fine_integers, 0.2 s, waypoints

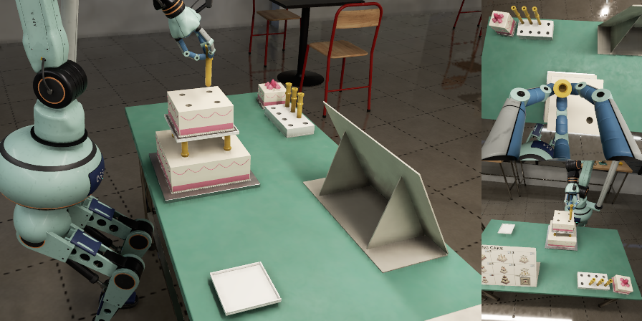R 387 33 367, 49 24 -84, -3 -96 -29, 12, tips 0 -17 146, 14 9 146, -8 5 143. Base. Camera 510 -1309 779, -1 87 -50, 100 2 1
38693,3294,36727,-27713,1509,-7129,1244,0,-1659,14576,1425,883,14598,-806,464,14323,0,0,0

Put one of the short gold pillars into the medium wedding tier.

38643,3203,35324,-27870,732,-7481,0,0,-1248,14393,935,283,14304,-957,552,14326,-33,26,0
